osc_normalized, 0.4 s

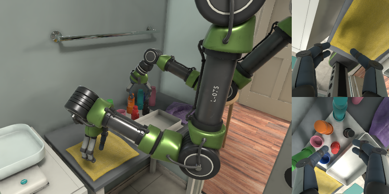R 631 24 135, 13 -17 -98, -54 -84 7, 60, tips 0 -39 146, 12 38 147, -12 38 147. L 385 377 93, 3 5 -100, 54 -84 -2, 49, tips 0 34 145, 12 -33 146, -12 -33 146. Base. Camera -176 597 581, 72 -55 -41, -59 -81 5

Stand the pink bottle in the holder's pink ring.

[0.298, -0.426, 0.151, 0.104, 0.105, 0.014, 0.04, 0.000, 0.000, 0.000, 0.000, 0.000, 0.000, 0.000, 0.000, 0.000, 0.000, 0.000, 0.000, 0.000, 0.000, 0.000, 0.22, 0.000, 0.000, 0.000, 0.000, 0.000, 0.000, 0.000, 0.000, 0.000, 0.000, 0.000, 0.000]
